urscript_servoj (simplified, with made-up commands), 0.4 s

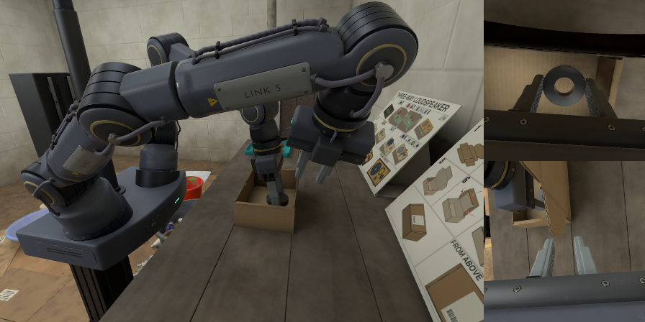R joints 6 56 27 27 -13 110 -76, 604 -178 1045, -20 47 -86, 97 -1 -22, 26. L joints -54 56 -38 76 9 55 23, 536 -50 920, 21 0 -98, -2 -100 0, 55. Torso joints 460. Base. Camera 582 -580 1219, -23 90 -36, 97 24 -3
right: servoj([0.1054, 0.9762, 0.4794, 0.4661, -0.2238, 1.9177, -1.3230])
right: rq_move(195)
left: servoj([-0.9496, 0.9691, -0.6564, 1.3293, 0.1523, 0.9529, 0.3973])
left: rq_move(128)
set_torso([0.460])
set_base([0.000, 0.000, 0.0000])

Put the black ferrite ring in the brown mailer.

right: servoj([0.1059, 0.9752, 0.4796, 0.4681, -0.2235, 1.9169, -1.3228])
left: servoj([-0.9252, 1.0189, -0.6317, 1.3756, 0.1652, 0.8517, 0.3949])
left: rq_move(150)
set_base([0.000, 0.000, -0.0003])
